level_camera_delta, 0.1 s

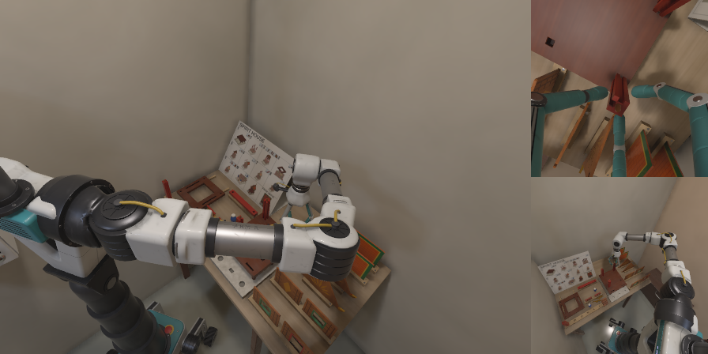R 157 843 623, -1 100 -1, 75 1 66, 34, tips 0 -23 199, 21 12 200, -20 12 199. Base. Camera 1037, 5 69 72, 100 -7 0

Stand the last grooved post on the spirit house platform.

R500497500500500500501t500500500i501501500m499500500 B500500500
